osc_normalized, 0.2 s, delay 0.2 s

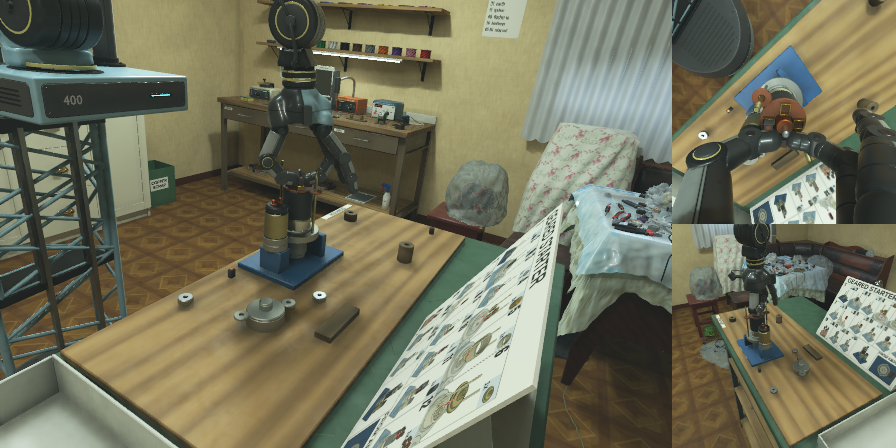R 563 104 192, 7 5 -100, 75 66 8, 4, tips 0 -15 157, 30 98 176, 0 12 159, -30 94 176. Base. Camera 913 -564 426, -35 86 -38, 91 41 10

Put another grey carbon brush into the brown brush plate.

[0.000, 0.000, 0.000, 0.000, 0.000, 0.000, 0.94, 0.000, -0.025, 0.006, 0.000, 0.000, 0.000, 0.000, 0.038, 0.013, 0.000, 0.000, 0.000, 0.000, 0.000, 0.000]
